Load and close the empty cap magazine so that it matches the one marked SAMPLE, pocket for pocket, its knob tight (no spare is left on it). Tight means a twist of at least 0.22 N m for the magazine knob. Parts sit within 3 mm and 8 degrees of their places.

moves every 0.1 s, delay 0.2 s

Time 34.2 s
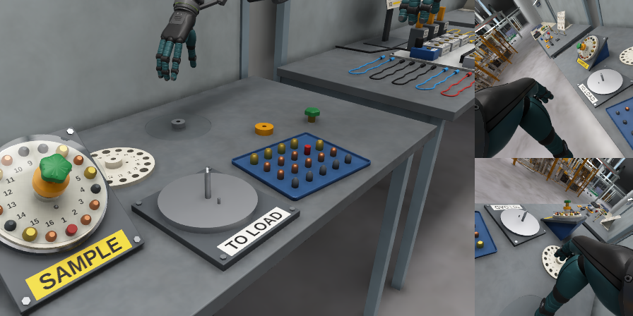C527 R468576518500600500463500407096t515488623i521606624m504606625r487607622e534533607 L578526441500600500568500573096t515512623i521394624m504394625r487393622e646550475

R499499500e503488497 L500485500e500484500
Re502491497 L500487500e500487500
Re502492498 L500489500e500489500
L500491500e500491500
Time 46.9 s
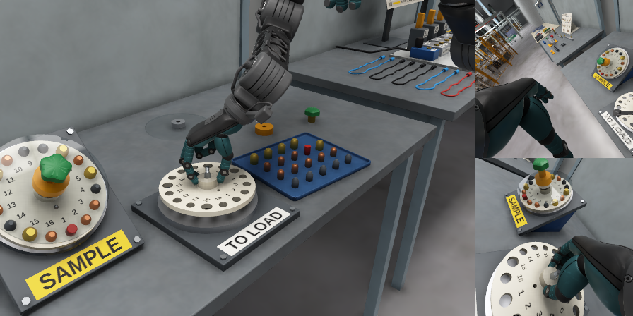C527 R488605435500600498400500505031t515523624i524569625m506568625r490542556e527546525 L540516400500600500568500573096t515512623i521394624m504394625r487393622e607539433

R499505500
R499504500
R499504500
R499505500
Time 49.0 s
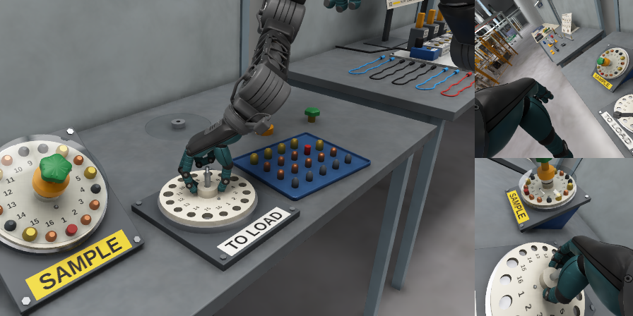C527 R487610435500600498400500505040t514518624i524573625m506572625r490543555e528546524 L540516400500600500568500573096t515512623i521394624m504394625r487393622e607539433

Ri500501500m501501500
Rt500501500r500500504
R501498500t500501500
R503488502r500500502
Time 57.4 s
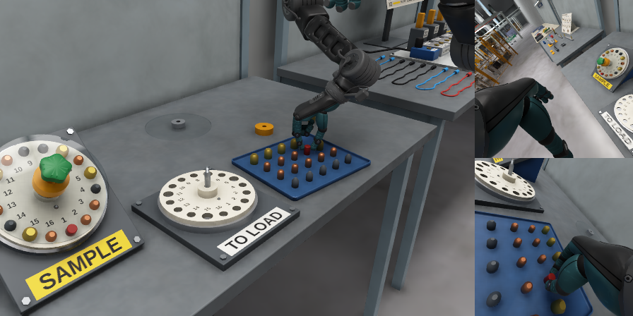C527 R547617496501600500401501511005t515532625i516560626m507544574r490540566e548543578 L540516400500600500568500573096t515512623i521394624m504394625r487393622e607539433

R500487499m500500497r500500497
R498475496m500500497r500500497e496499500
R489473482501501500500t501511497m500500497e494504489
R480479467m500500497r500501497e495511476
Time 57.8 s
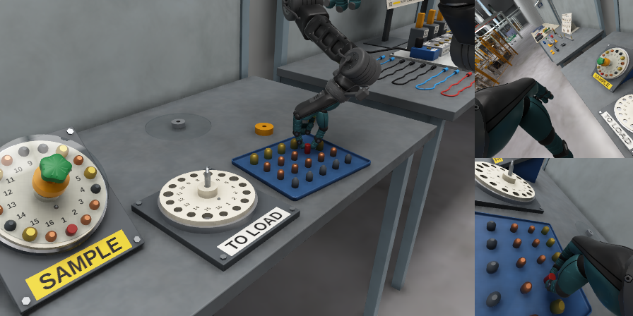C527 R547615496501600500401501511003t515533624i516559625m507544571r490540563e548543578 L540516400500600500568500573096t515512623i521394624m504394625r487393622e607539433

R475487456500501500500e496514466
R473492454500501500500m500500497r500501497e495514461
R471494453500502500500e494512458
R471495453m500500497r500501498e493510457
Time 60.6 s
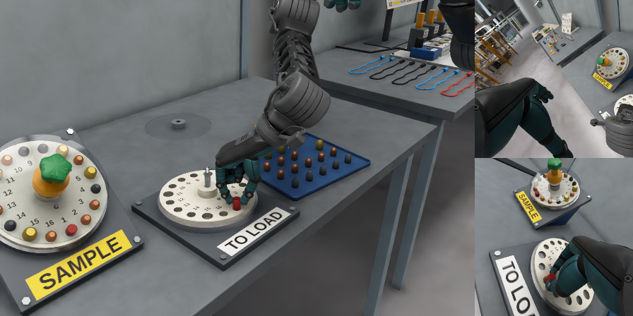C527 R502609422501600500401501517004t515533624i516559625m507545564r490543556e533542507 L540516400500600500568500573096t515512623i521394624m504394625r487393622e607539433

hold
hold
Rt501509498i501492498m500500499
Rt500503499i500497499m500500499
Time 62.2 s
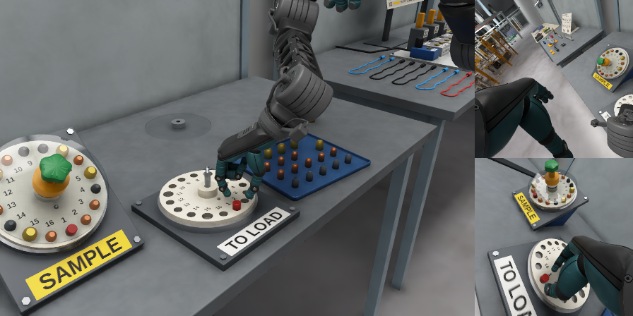C527 R503605424500600500401500517014t515527624i515568626m506543572r490540566e533543509 L540516400500600500568500573096t515512623i521394624m504394625r487393622e607539433

R525503544500494500500e500511549
R525504544500494500500e502508548
R526505544501494500500e503505547
R526506543501494500500e502502544
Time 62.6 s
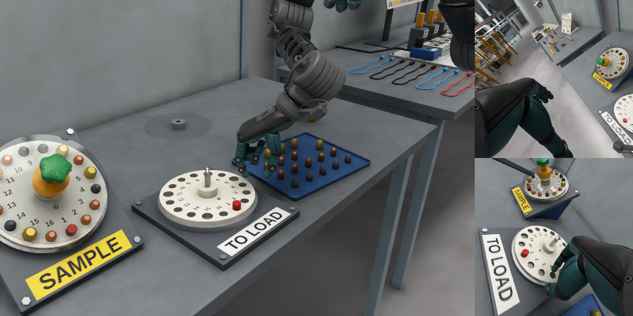C527 R513605441500600499400500509014t515527624i515568626m506543573r490540566e533548528 L540516400500600500568500573096t515512623i521394624m504394625r487393622e607539433

R523505540500495500500
R520506534500496499500
R517508528501496499500
R511512518
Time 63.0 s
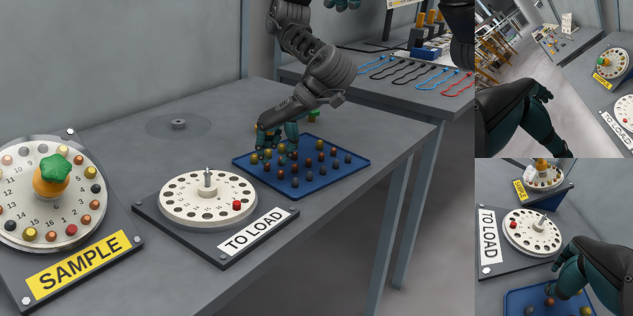C527 R523607459500600499400500501014t515527624i515568626m506543573r490540566e535549547 L540516400500600500568500573096t515512623i521394624m504394625r487393622e607539433

R504515509500499500500
R501511502
hold
hold
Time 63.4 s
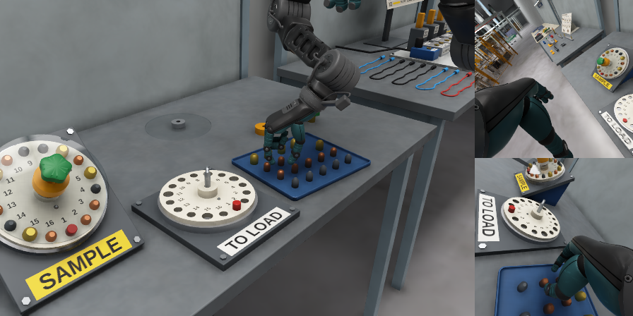C527 R527612465501600500400501498014t515527624i515568626m506543573r490540566e536549555 L540516400500600500568500573096t515512623i521394624m504394625r487393622e607539433

hold
R499507501
R498515501500500501500
R499516501
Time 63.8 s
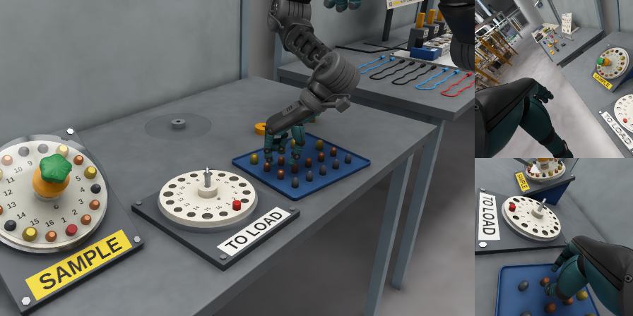C527 R527612465501600500400501498014t515527624i515568626m506543573r490540566e536549555 L540516400500600500568500573096t515512623i521394624m504394625r487393622e607539433

R500512500e498500497
R500507500
hold
hold
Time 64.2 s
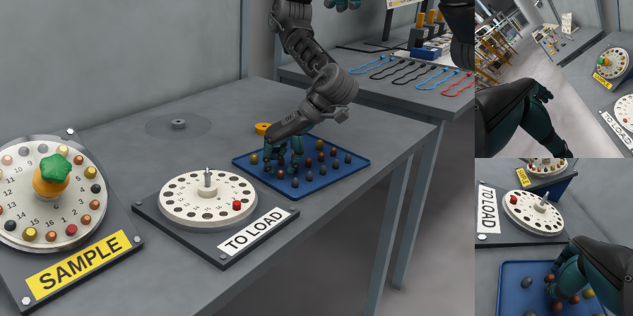C527 R527618465500600500400500498014t515527624i515568626m506543573r490540566e537549554 L540516400500600500568500573096t515512623i521394624m504394625r487393622e607539433

hold
Rt500504501i500494500
hold
Rt500505500i501494500
Rt500506500i501493500m500500501
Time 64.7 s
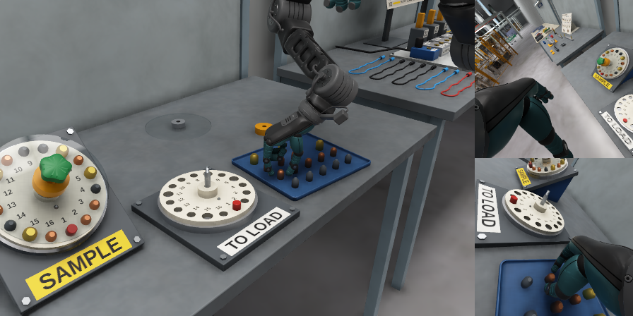C527 R527618466500600500400500498011t515528625i515565626m506543573r490540566e536549554 L540516400500600500568500573096t515512623i521394624m504394625r487393622e607539433

Rt500506500i501494500
Rt500503500
Rt501505498i501495498m500500499
Rt501509496i501490496m500500497r500500497
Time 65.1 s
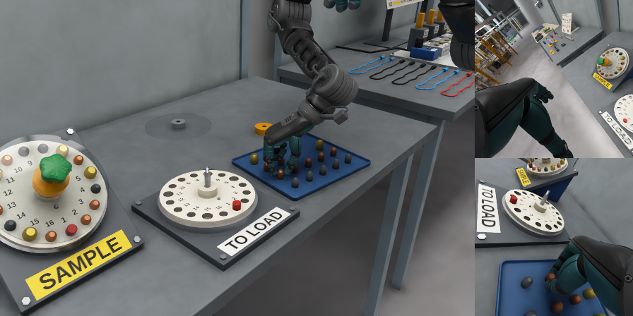C527 R527618466500600500400500498004t515533625i516560626m506543574r490540566e536549554 L540516400500600500568500573096t515512623i521394624m504394625r487393622e607539433

Rt501512495i502488495
Rt501512496m500500497r500500497
R500492499m500500497r500500497
R499479498500499500500m500500497
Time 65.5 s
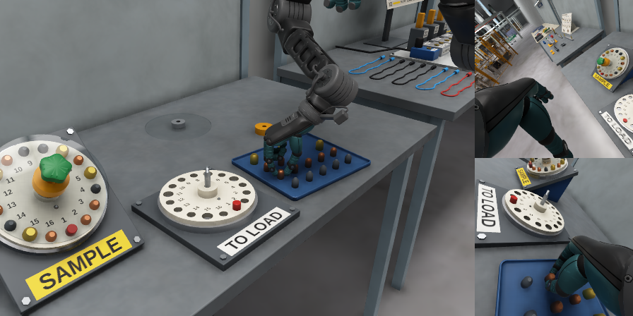C527 R527618466500600500400500498003t515533624i516558625m506543572r490540563e536549554 L540516400500600500568500573096t515512623i521394624m504394625r487393622e607539433

R493472488500498500500m500500497r500500497
R484473473500496500500
R477478458500494500500m500500497r500501497
R473484453500493500500e485498463
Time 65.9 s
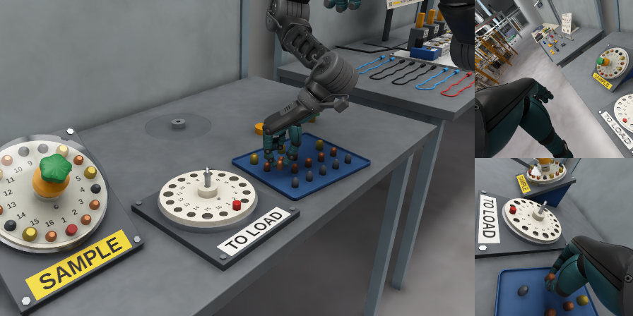C527 R525610462500600500400500496003t515533624i516558625m506544568r490540560e535549554 L540516400500600500568500573096t515512623i521394624m504394625r487393622e607539433

R473489452500493499500t502512497m500500497r500501498e484496460
R473490452500493499500e486494460
R475493455500494500500m500501498r500501498e490494463
R478499461499495500500e492493468
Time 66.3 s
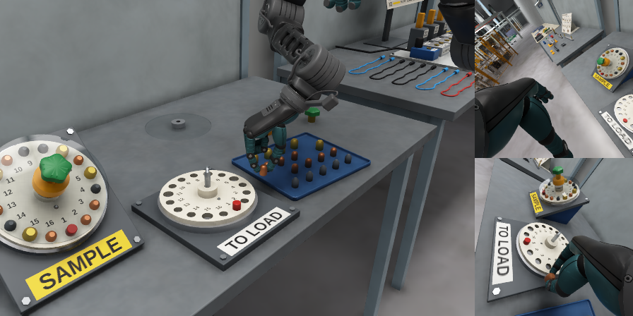C527 R514604443501600500401501486003t515533624i516559625m506544565r490542557e529548540 L540516400500600500568500573096t515512623i521394624m504394625r487393622e607539433

R484508473499496500500
R492516487500497500500
R499516497
R501509501
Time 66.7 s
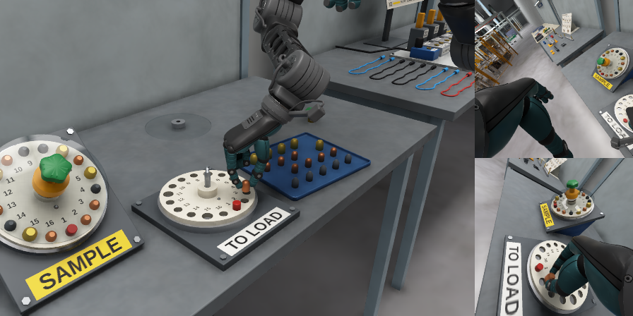C527 R506605428501600500402501479003t515533624i516559625m506545564r490542556e526545526 L539516400500600500568500573096t515512623i521394624m504394625r487393622e607539433

hold
hold
hold
R501499500
hold
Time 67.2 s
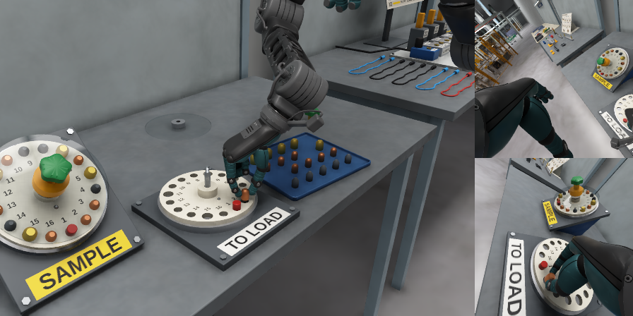C527 R506608428501600500402501478003t515533624i516559625m506545564r490542556e527545525 L540516400500600500568500573096t515512623i521394624m504394625r487393622e607539433

R501501500
R501503500
R501505500
R500505500
hold
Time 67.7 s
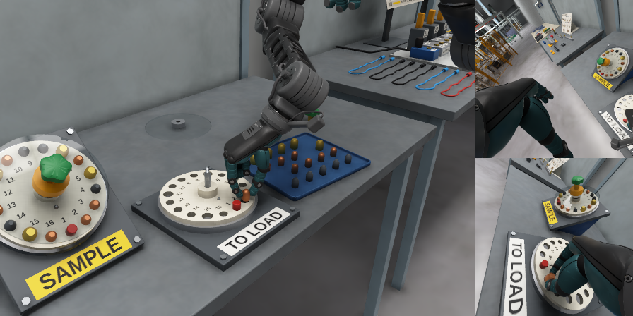C527 R506609428501600500402501478003t515533624i516559625m506545564r490542556e527545525 L540516400500600500568500573096t515512623i521394624m504394625r487393622e607539433

hold
R500502500
hold
R500501500
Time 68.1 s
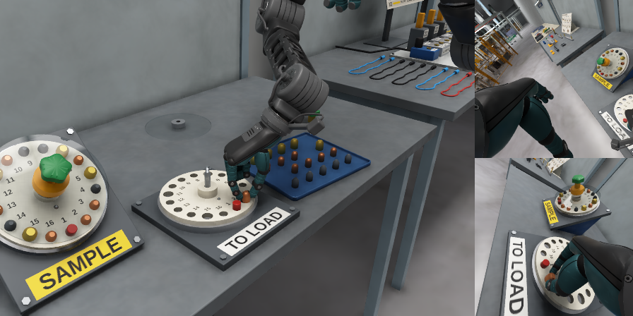C527 R506610428501600500402501478003t515533624i516559625m506545564r490542556e527545524 L540516400500600500568500573096t515512623i521394624m504394625r487393622e607539433

hold
R500498500
R500494500
R500492500t503512497i501490497m500501499r500501500
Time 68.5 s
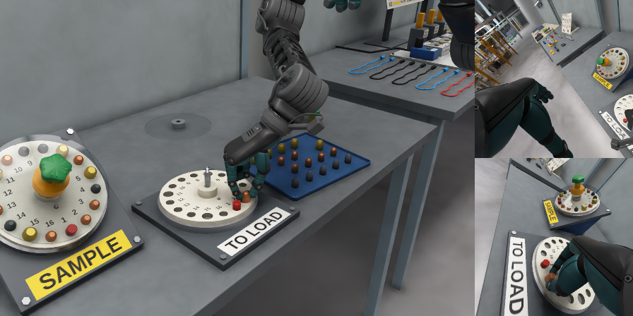C527 R506610428501600500402501478003t515533624i516559625m506545564r490542556e527545524 L540516400500600500568500573096t515512623i521394624m504394625r487393622e607539433

R500493500
hold
hold
hold
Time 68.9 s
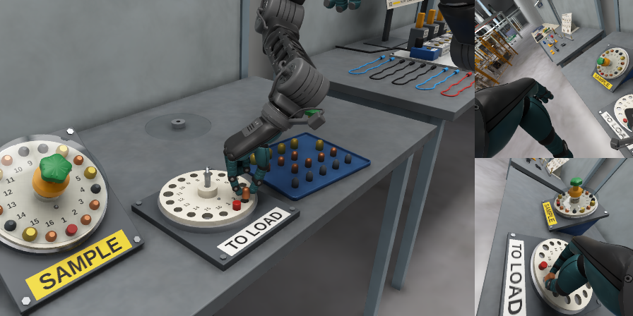C527 R506607428501600500402501478004t516534624i516560626m506546563r490543555e527545525 L540516400500600500568500573096t515512623i521394624m504394625r487393622e607539433

R499503501
R498506502
R498507502
R499506500
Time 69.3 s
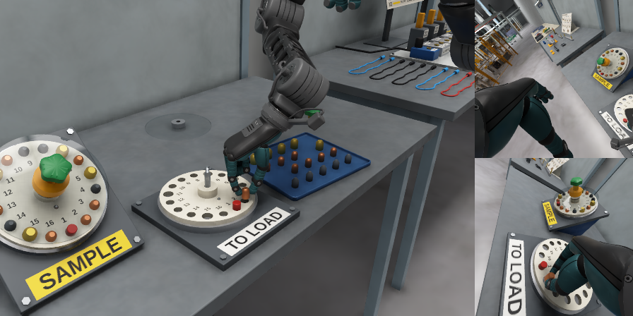C527 R506608429501600500402501478004t516534624i516560626m506546563r490543556e527545525 L540516400500600500568500573096t515512623i521394624m504394625r487393622e607539433

R500504499
hold
R500501500
Rt501510496i502488496
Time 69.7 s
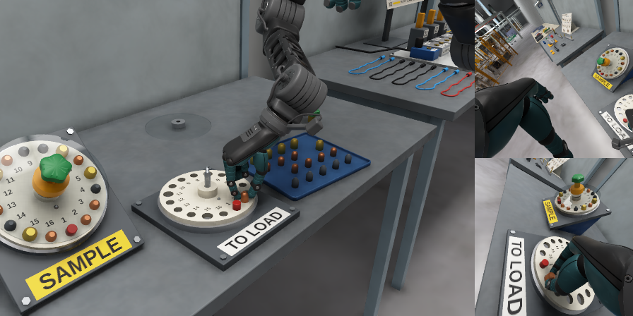C527 R506610429501600500402501478004t516534624i516560626m506546563r490543556e527546525 L540516400500600500568500573096t515512623i521394624m504394625r487393622e607539433

hold
hold
Rt500508498i501491497
Rt500503499i500497499
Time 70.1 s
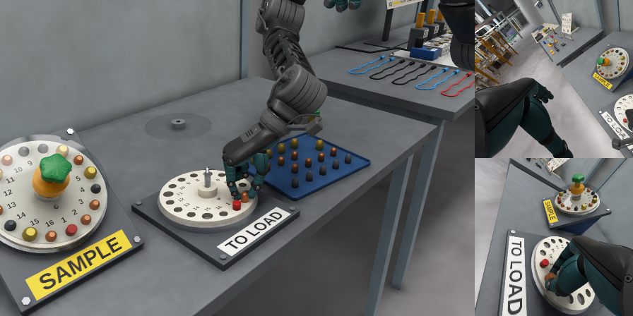C527 R506611429501600500402501478004t516534624i516559626m506546563r490543556e527546525 L540516400500600500568500573096t515512623i521394624m504394625r487393622e607539433

Rt500499500i500501500
Rt500497500i500504500
Rt501496500i500505500
Rt500494500i500507500m500498504r500498504
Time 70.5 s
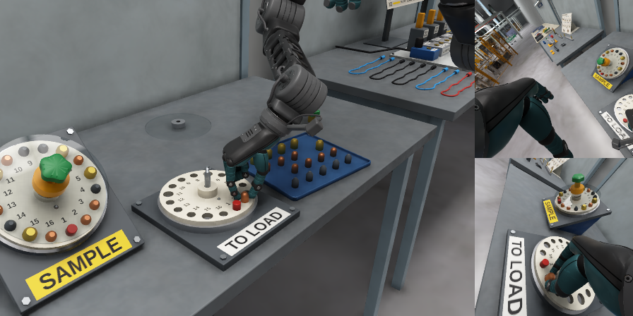C527 R506611429501600500402501478006t516532624i516561626m506546563r490543556e527546525 L540516400500600500568500573096t515512623i521394624m504394625r487393622e607539433

Rt499496500i499505500m500497505r500497506
Rm500499505r500498507
R500498501m500500503r500499506
R501488505m500500502r500500504
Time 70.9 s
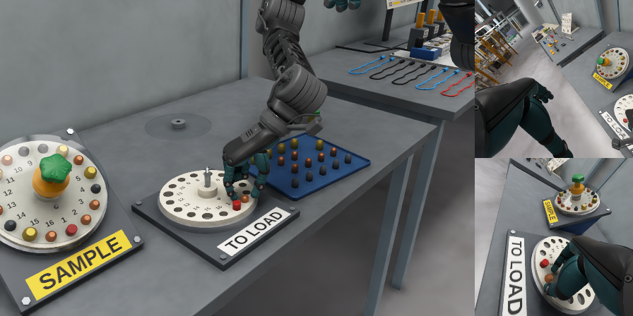C527 R506610429501600500402501478014t516527624i515567626m507543567r490541560e527546525 L540516400500600500568500573096t515512623i521394624m504394625r487393622e607539433

R504479511i500499500m500500502
R509483528m500500502r500500501e494502530
R514494544500500500500m500500502e496503544
R517502554m500500502r500500501e499502551
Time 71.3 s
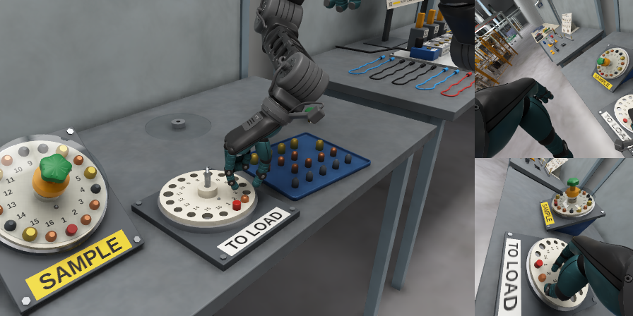C527 R507605432501600500402501478014t515526624i515568626m507543569r490541565e526546528 L540516400500600500568500573096t515512623i521394624m504394625r487393622e607539433

R518504555m500500502e501499552
R517504553m500500502e500495550
R516505552m500500502e500492547
R515507547e501491541
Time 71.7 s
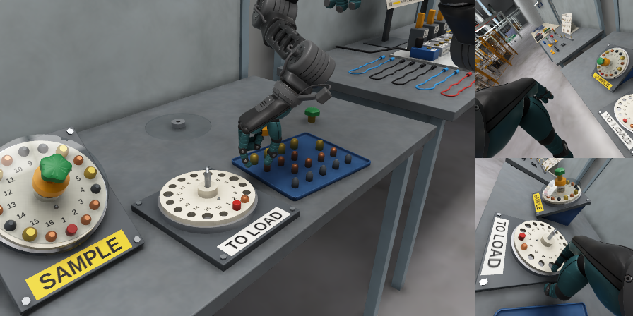C527 R514605454501600500402501478014t515526624i515568626m507543572r490540566e526546548 L540516400500600500568500573096t515512623i521394624m504394625r487393622e607539433

R513509539m499501502e501491533
R508512524
R504515512
R501511504
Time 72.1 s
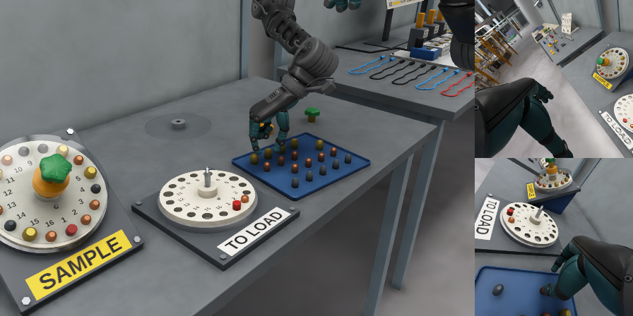C527 R520608472501600500402501478014t515526624i515567626m506543574r490540566e526543565 L540516400500600500568500573096t515512623i521394624m504394625r487393622e607539433

hold
hold
R500500500
R500502500
